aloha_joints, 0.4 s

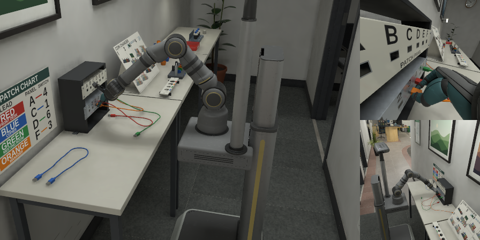R joints -6 32 5 101 103 -47 -10, 601 -28 100, 64 1 -77, 1 -100 1, 1, tips 12 30 104, 13 50 105, 5 38 53. Torso joints 493. Base. Camera -102 1437 797, 19 -88 -44, -98 -22 2
[-0.113, 0.554, 0.085, 1.758, 1.791, -0.814, -0.174, 0.01, 0.012, 0.030, 0.104, 0.013, 0.050, 0.105, 0.005, 0.038, 0.053, 0.493, 0.000, 0.000, 0.000]

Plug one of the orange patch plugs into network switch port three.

[-0.112, 0.594, 0.090, 1.698, 1.802, -0.817, -0.198, 0.00, 0.019, 0.059, 0.090, 0.020, 0.020, 0.089, 0.005, 0.038, 0.053, 0.493, 0.000, 0.000, 0.000]
